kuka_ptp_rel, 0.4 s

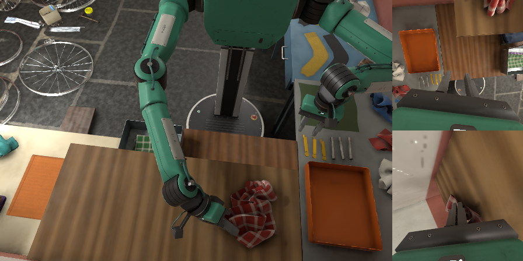R joints 90 8 -96 35 -40 49 30, 880 15 455, 31 75 -58, -22 -53 -81, 2. L joints 85 50 -67 115 87 -101 48, 549 227 500, 17 -5 -98, -26 -97 1, 34. Torso joints 807. Base. Camera 1003 -67 1277, -46 -7 -88, -13 99 -1

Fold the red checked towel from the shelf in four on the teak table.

R: PTP_REL {A1 4.91, A2 0.96, A3 -2.59, A4 3.22, A5 -1.93, A6 1.62, A7 6.41}
R: GRIP(0.0)
L: PTP_REL {A1 -1.07, A2 0.35, A3 1.75, A4 -2.26, A5 4.29, A6 0.77, A7 8.22}
